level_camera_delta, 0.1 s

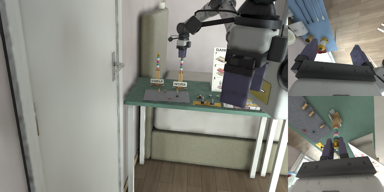R 256 370 1687, 0 100 -1, 49 1 87, 18. L 170 147 416, -6 100 -1, 57 4 82, 94. Camera 598, 1 36 93, 100 -2 0

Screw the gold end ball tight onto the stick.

R500501500501500500515 L500500500
